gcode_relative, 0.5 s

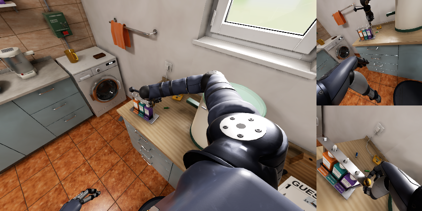R 542 -427 174, 0 0 -100, 38 -92 0, 14, tips 15 27 124, 16 66 125, 7 45 69, -10 42 62, -21 41 56. L 304 120 146, -18 -29 -94, -66 74 -10, 96, tips 15 12 123, 21 -106 124, 4 -106 125, -13 -107 122, -28 -104 102. Base. Head -44 47. Camera 107 -55 777, 49 -47 -73, -69 -72 0

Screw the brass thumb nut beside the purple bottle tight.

T1 G91 G1 X0.0 Y0.0 Z0.0 A0.0 B0.0 C0.0 S5.2
T1 M100 (thumb) -16.6 9.1 0.3
T1 M100 (index) 15.5 -8.0 -0.1
